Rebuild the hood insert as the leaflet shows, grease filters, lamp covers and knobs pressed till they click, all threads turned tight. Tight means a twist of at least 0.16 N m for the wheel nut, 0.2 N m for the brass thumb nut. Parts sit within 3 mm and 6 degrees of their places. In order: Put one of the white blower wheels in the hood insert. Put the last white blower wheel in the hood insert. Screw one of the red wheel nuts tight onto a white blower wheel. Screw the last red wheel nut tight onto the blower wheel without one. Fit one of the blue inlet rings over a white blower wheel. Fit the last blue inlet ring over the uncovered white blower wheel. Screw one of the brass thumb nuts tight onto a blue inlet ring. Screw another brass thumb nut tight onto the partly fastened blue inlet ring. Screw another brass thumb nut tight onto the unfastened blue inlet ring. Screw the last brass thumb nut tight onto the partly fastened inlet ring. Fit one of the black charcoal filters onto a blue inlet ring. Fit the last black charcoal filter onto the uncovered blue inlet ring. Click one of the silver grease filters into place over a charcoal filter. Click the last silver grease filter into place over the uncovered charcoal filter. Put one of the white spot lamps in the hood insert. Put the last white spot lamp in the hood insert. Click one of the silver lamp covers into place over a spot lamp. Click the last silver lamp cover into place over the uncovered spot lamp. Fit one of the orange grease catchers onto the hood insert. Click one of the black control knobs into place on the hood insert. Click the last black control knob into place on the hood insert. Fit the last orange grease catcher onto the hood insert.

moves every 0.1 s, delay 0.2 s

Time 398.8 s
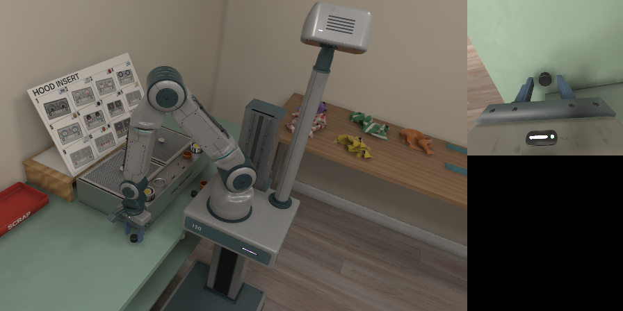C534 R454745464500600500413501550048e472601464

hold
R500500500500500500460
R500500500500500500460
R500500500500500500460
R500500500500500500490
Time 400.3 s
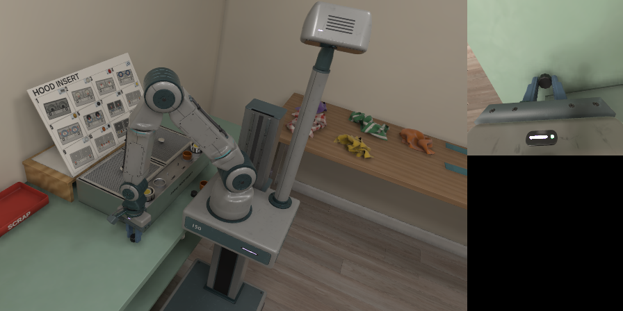C534 R454743464500600499413501550027e475597464

R500441504
R499438512500501499500
R497448524500503499500
R496463537500507499500
R494480551501515500500
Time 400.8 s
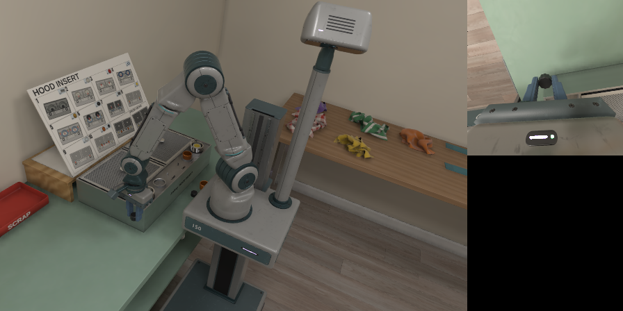C534 R454715467499600499413500550027e504582467

R493492561501523500500
R497499566500529500500
R503501567500533500500
R512500566501534500500
R519500564501532500500
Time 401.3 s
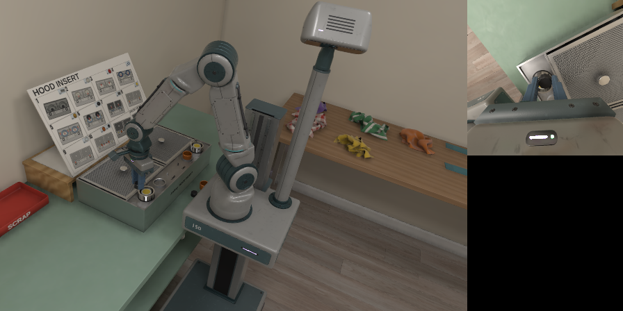C534 R452707497500600499438500579027e503581476

R522500557500525500500
R521500549500518499500
R516500535501510499500
R511500522501504500500
R505500511
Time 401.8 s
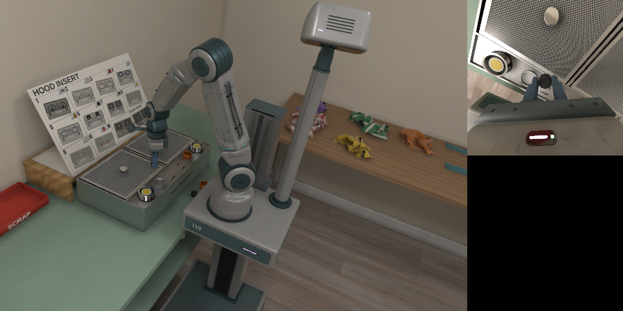C534 R461707526500600499479501598027e499582483

hold
hold
R500500500
B501500500
B508500501
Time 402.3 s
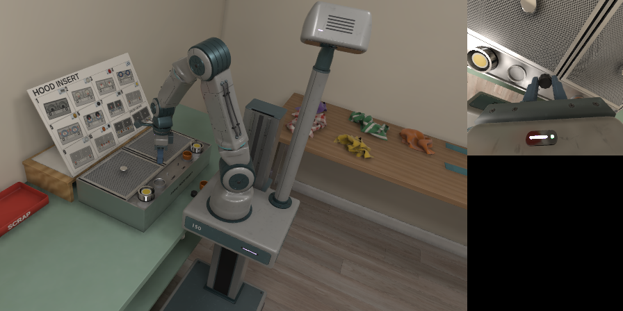C534 R463707531500600500483500599027e499582485

B520500501
B535500502
B547500503
B555500505
B560500505
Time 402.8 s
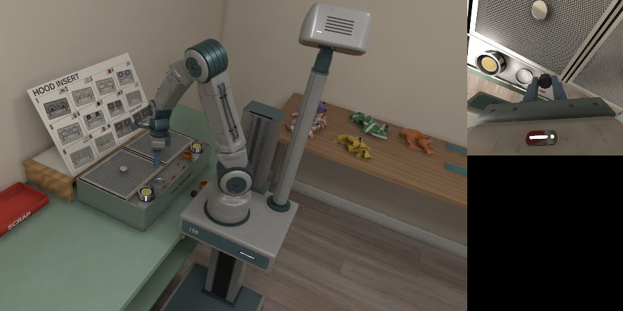C534 R459707522500600500482500598027e493582473

B560500505
B556500505
B549501505
B538500503
B525500500
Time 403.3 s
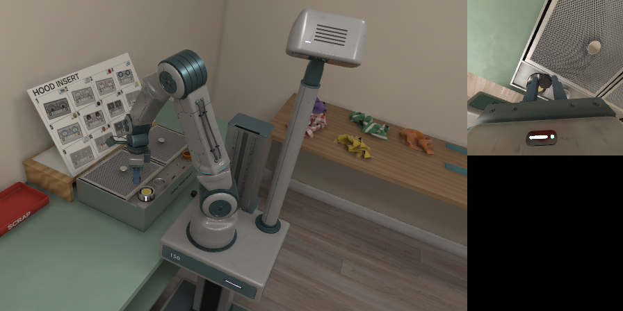C534 R447707494500600500481500598027e483582449

hold
hold
hold
hold
hold
